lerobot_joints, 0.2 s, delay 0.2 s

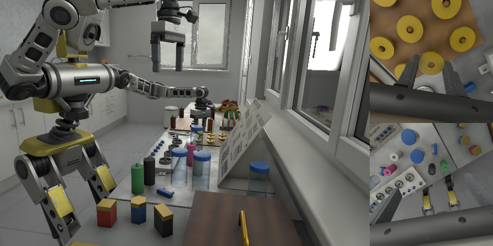R joints 136 -2 -127 48 -33 100 -141, 491 -29 400, 0 0 -100, 0 -100 0, 110. L joints -14 71 18 92 72 -94 -29, 333 545 53, 0 0 -100, -42 -91 0, 41. Torso joints 325. Base. Camera 895 -660 420, -46 85 -24, 87 49 3
{"right_j1.pos": 136.1, "right_j2.pos": -1.9, "right_j3.pos": -126.5, "right_j4.pos": 47.6, "right_j5.pos": -33.3, "right_j6.pos": 99.6, "right_j7.pos": -141.4, "right_grip.pos": 100, "left_j1.pos": -14.1, "left_j2.pos": 71.4, "left_j3.pos": 18.4, "left_j4.pos": 91.9, "left_j5.pos": 72.0, "left_j6.pos": -93.8, "left_j7.pos": -28.9, "left_grip.pos": 37, "t1.pos": 324.8, "forward.pos": 0.0, "left.pos": 0.0, "turn_left.pos": 0.0}

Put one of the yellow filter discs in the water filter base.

{"right_j1.pos": 136.1, "right_j2.pos": -1.9, "right_j3.pos": -126.5, "right_j4.pos": 47.8, "right_j5.pos": -33.3, "right_j6.pos": 99.4, "right_j7.pos": -141.3, "right_grip.pos": 100, "left_j1.pos": -21.9, "left_j2.pos": 70.9, "left_j3.pos": 29.2, "left_j4.pos": 111.3, "left_j5.pos": 75.4, "left_j6.pos": -101.7, "left_j7.pos": -13.5, "left_grip.pos": 28, "t1.pos": 325.8, "forward.pos": -0.2, "left.pos": 0.0, "turn_left.pos": 0.0}
